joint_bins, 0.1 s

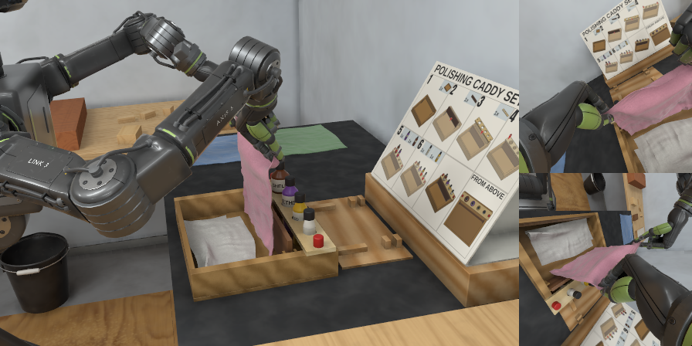R joints 85 49 -58 86 105 -87 -83, 538 -219 234, 50 2 -87, -36 92 -18, 0, tips 10 41 124, 20 46 124, 6 45 63, -10 43 56, -22 42 51. L joints 108 21 -88 106 -116 85 -90, 503 -14 251, 14 -13 -98, -99 -3 -14, 0, tips 15 -37 126, 16 -52 126, 6 -45 63, -10 -43 56, -22 -42 51. Torso joints 370. Base. Camera 332 -1124 591, 18 91 -39, 98 -21 -5

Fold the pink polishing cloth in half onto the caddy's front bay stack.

127 129 128 130 128 129 128 1 128 128 128 128 128 128 128 128 128 128 128 128 128 128 128 127 128 128 130 127 128 130 0 128 128 128 128 128 128 128 128 128 128 128 128 128 128 128 128 128 128 128
